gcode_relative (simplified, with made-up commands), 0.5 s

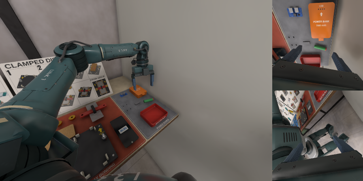R 235 -223 163, -14 76 -64, 62 -44 -65, 102. L 545 194 100, -11 -15 -98, 74 -67 2, 102. Base. Head 25 36. Camera 109 37 396, 74 35 -58, 43 -90 0

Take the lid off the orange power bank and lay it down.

T1 G91 G1 X55.5 Y110.7 Z-24.6 A25.9 B-10.0 C-5.2 S102.0
T2 G91 G1 X26.6 Y45.6 Z-30.3 A-1.4 B2.8 C12.9 S102.0
